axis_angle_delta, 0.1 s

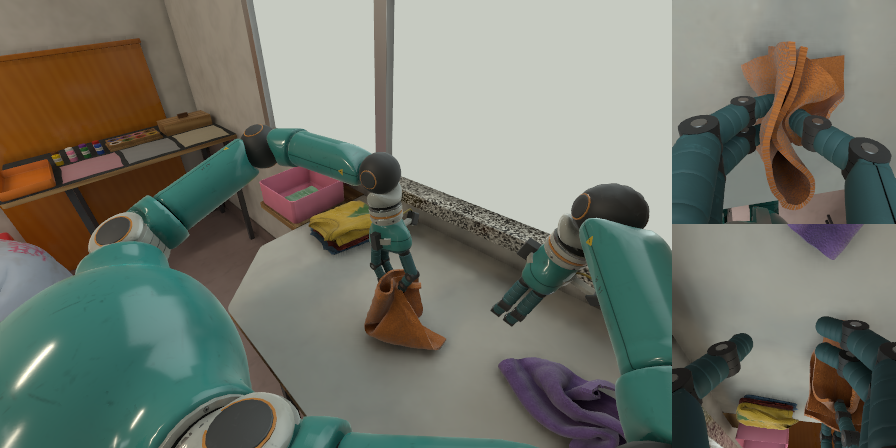R 581 -263 134, 7 33 -94, -99 -9 -10, 49, tips 0 -33 145, 12 32 146, -12 33 146. L 484 -83 110, -1 -21 -98, 0 -98 21, 4, tips 0 11 144, 12 -11 146, -12 -11 145. Base. Camera 105 -405 598, 50 66 -56, 77 -64 -8

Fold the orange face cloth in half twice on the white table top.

right position: 0.0 0.0 0.0; gripper: 4.9; index: 0.0 0.0 0.0; middle: 0.0 0.0 0.0
left position: 0.1 1.7 -1.7; rotation: -1.00 0.04 0.00 3.4; gripper: 0.0; thumb: 0.0 -1.0 -0.4; index: 0.0 0.9 -0.3; middle: 0.0 0.5 -0.2
base: 0.0 0.0 0.0
